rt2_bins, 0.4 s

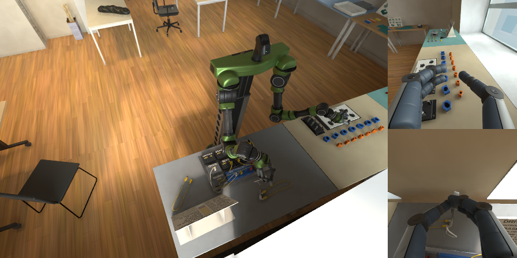R 678 -243 459, 74 14 -65, 11 -99 -9, 0, tips 0 -9 144, 12 0 142, -12 15 147. L 468 635 352, 15 93 -34, 98 -19 -9, 23, tips 0 21 145, 12 -20 146, -12 -20 146. Base. Camera 931 -788 1520, -56 22 -80, 38 93 -1

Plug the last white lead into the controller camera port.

0 103 104 74 153 177 102 255 128 123 131 128 131 130 128 131 130 128 128 128 128 128 128 208 128 128 128 128 128 128 128 128 128 128 128 128
